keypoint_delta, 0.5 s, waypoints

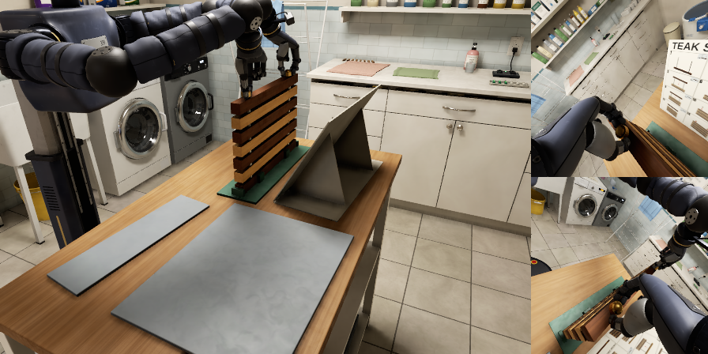R -54 256 995, 0 100 0, 2 0 100, 26, tips 15 27 124, 24 68 125, 7 68 125, -10 40 66, -21 39 60. L 69 256 1245, 0 100 0, -73 0 -69, 25, tips 15 -27 124, 24 -67 125, 7 -67 125, -10 -40 66, -22 -39 59. Base. Camera 550, -1 46 89, 100 1 0

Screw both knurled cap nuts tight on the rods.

R500500500501500521500500478t501509498i500495499m499493499r500500498l500500498 L500500500516500515485500485t501485496i499510498m499509498r500500496l502500496 B500500500
